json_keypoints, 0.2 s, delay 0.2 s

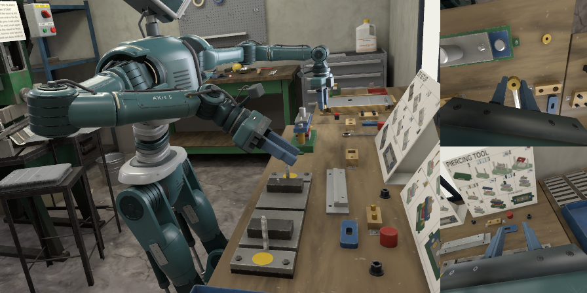R 469 -333 223, 81 1 -59, 1 -100 -1, 38. L 490 495 135, 2 1 -100, 36 93 2, 26. Base. Camera 579 -1086 502, -32 90 -31, 95 29 -12
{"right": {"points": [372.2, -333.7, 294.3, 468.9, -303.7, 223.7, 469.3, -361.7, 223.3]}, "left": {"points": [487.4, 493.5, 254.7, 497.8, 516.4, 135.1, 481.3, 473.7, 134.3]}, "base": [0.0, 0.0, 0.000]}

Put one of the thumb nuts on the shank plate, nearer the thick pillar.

{"right": {"points": [372.1, -333.6, 294.3, 468.8, -303.5, 223.6, 469.1, -361.6, 223.3]}, "left": {"points": [475.5, 485.2, 288.8, 472.5, 496.4, 169.0, 480.1, 477.9, 168.7]}, "base": [0.1, -0.1, 0.000]}
